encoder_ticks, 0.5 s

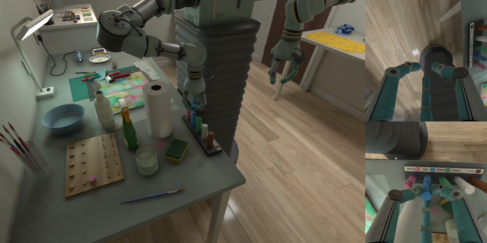R joints 78 56 -116 138 -144 83 -88, 287 -236 125, -4 4 -100, 88 -47 -5, 17, tips 0 -15 146, 15 9 146, -15 8 146. L joints 99 20 -103 111 -114 93 -15, 428 43 271, -1 0 -100, 24 -97 0, 28, tips 0 22 147, 19 -11 147, -19 -11 146. Torso joints 456. Base. Camera 936 -566 648, -71 30 -64, 39 92 0
2939,2684,730,3617,412,2992,1049,17,0,-15,146,15,9,146,-15,8,146,3170,2277,871,3306,757,3103,1882,28,0,22,147,19,-11,147,-19,-11,146,456,0,0,2048

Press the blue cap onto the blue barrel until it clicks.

2938,2685,730,3613,414,2989,1047,2,0,-4,141,3,1,139,-2,1,139,3170,2277,871,3307,757,3102,1881,28,0,22,147,20,-11,146,-19,-11,146,456,0,0,2048
